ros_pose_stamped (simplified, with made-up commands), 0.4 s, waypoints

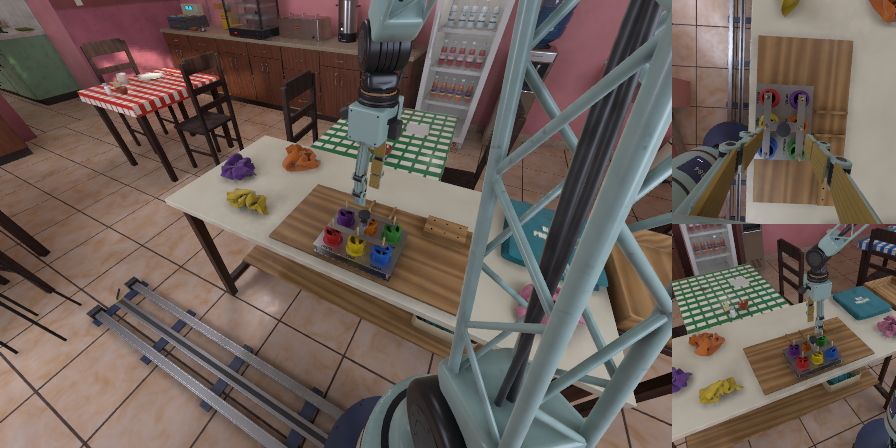R 570 -126 259, 1 0 -100, 58 -82 1, 81. Base. Head -22 44. Camera 55 179 700, 66 -27 -70, -38 -93 0
pose: {position: {x: 0.5696, y: -0.1263, z: 0.2591}, orientation: {x: 0.953, y: 0.303, z: 0.005, w: 0.003}}
gripper: {position: 0.0806}
base: {forward: 0.0000, left: 0.0000, turn_left: 0.000}
head: {pan: -0.386, tilt: 0.776}

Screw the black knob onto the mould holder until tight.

pose: {position: {x: 0.5696, y: -0.1264, z: 0.2876}, orientation: {x: 0.953, y: 0.304, z: 0.001, w: 0.000}}
base: {forward: 0.0000, left: -0.0001, turn_left: 0.000}
head: {pan: -0.384, tilt: 0.777}
